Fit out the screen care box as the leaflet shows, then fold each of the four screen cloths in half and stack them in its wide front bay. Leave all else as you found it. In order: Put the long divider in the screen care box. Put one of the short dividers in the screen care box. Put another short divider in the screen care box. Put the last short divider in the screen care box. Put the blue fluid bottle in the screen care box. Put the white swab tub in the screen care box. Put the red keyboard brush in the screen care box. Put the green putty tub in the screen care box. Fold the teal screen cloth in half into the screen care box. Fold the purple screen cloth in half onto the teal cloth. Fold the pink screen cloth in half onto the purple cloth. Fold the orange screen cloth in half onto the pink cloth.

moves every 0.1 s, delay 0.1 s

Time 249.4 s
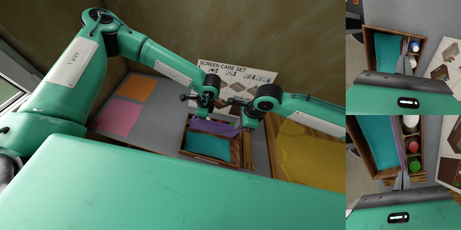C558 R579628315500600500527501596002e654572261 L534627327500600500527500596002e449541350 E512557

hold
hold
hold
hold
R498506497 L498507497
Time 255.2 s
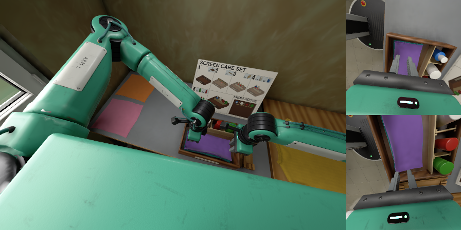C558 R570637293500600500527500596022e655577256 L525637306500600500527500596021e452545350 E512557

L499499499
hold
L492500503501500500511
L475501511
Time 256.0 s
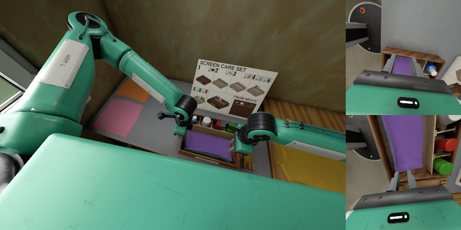C558 R571637293500600500527500596022e655577256 L508638314500600500528500596055e432543350 E512557

L459504518500501500507e451496493
L458506518
L457508518500500500507
L457508518
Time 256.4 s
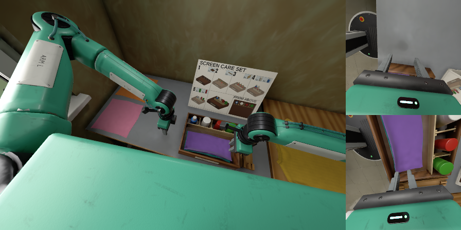C558 R571637293500600500527500596022e655577256 L490641323500600500529500596069e411543346 E512557

L457508518500500500508e451508481
L458508518e450513478
L457509518500500501507e450518475
L457509518e451519472
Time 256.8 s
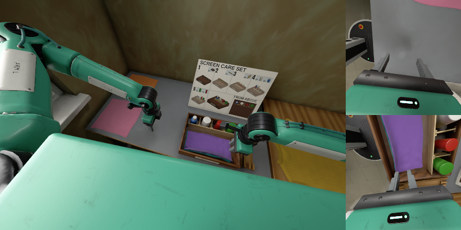C558 R571637293500600500527500596022e655577256 L471645331500600500529500596084e388548336 E512557

L457509518501500500507e458511471
L458508518e464508471
L458508518500499500508e465513469
L458508518
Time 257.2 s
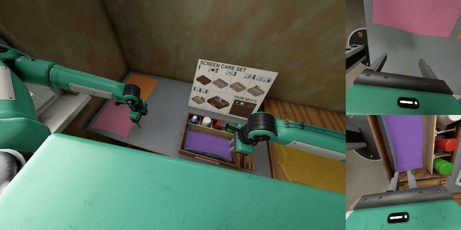C558 R571637293500600500527500596022e656577256 L453648340501600500529500596099e371553323 E512557

L461510515
L471512511
L479514508500500501505
L481514507e493510491
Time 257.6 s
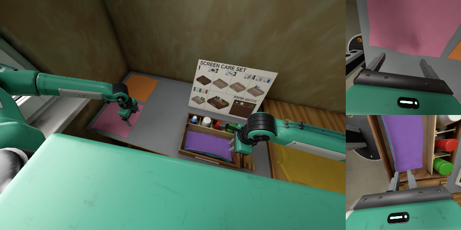C558 R571637293500600500527500596022e656577256 L440654345500600500528500596104e363556315 E512557

L484512505e493511491
L491505502501500500500
hold
hold
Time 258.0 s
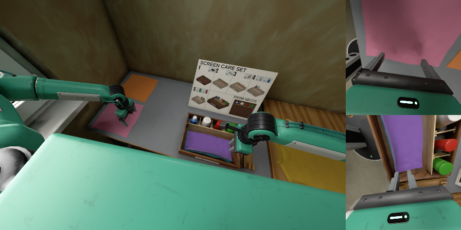C558 R571637293500600500527500596022e656577256 L435657347500600500528500596104e361558312 E512557

hold
hold
hold
L502499499
hold
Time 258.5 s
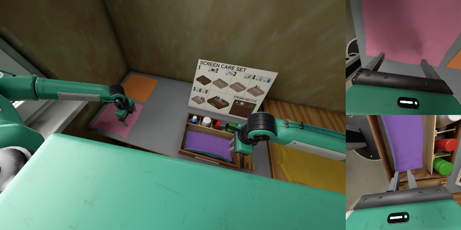C558 R571637293500600500527500596022e656577256 L435657347500600500528500596104e361558312 E512557

hold
hold
L503508501
L504515503
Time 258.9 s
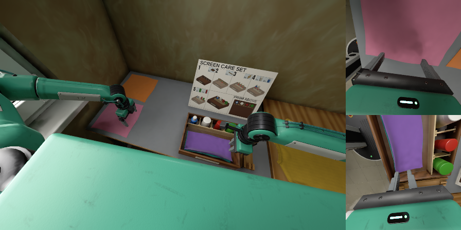C558 R571637293500600500527500596022e656577256 L436657347500600500528500596104e362559313 E512557

L503514503
L501508501
L500505499
L500504499
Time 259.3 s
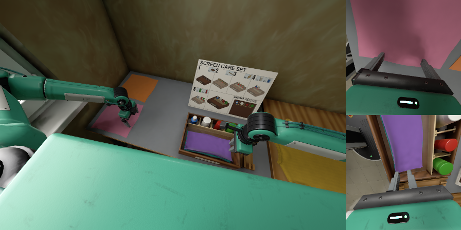C558 R571637293500600500527500596022e656577256 L437663348500600500528500596104e364560315 E512557

L500502499
hold
hold
L505502497
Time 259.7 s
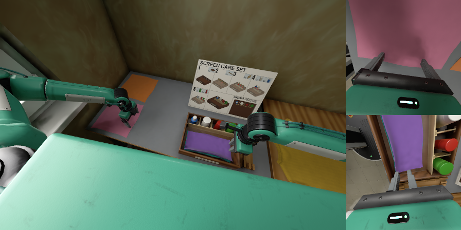C558 R571637293500600500527500596022e656577256 L437663348500600501528499596104e364561315 E512557

L512501495
L519501493
L523501493
L525501492
